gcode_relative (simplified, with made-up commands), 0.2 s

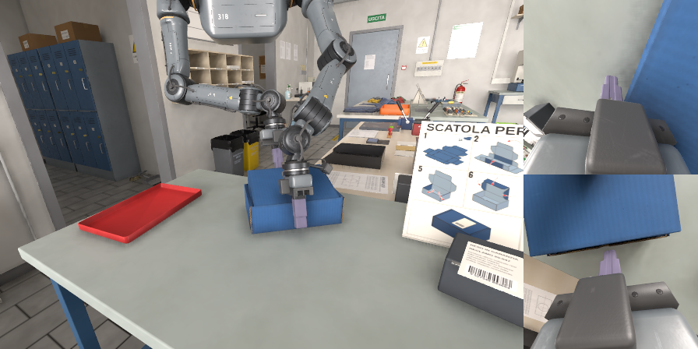R 358 88 117, 30 4 -95, 12 -99 0, 0. L 567 122 39, 32 4 -95, -94 -11 -33, 0. Base. Camera 1115 15 377, -94 2 -35, 4 100 -4

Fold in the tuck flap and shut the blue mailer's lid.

T1 G91 G1 X10.6 Y1.5 Z19.3 A0.0 B-0.1 C0.0 S0.0
T2 G91 G1 X0.1 Y0.2 Z3.4 A-0.1 B0.4 C-0.1 S0.0
